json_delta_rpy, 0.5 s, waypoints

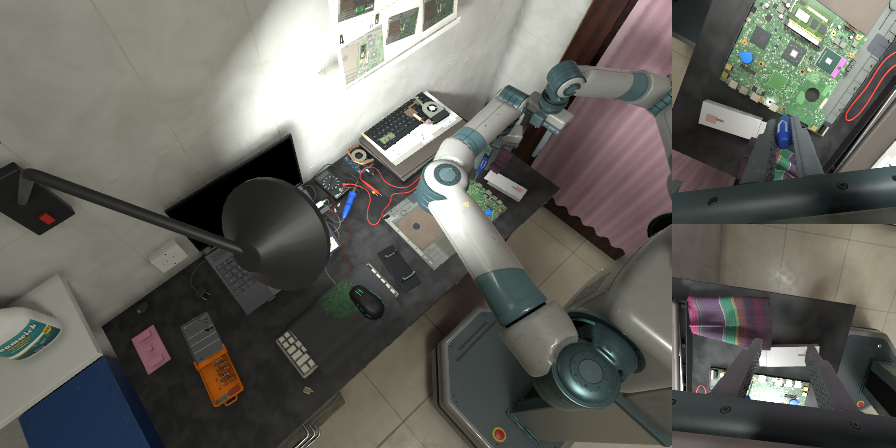R 497 -348 147, 0 0 -100, -100 1 0, 60. L 551 -213 119, 0 0 -100, 80 60 0, 19. Base. Camera 252 577 1131, 39 -27 -88, -65 -76 -5

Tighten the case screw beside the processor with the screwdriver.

{"right": {"position": {"x": -0.2, "y": 0.0, "z": -0.5}}, "left": {"position": {"x": 0.4, "y": 12.8, "z": 14.0}, "rotation": {"roll": 0.1, "pitch": 0.0, "yaw": 43.1}, "grip": 0.00}, "base": {"forward": 0.0, "left": 0.1, "turn_left": 0.0}}
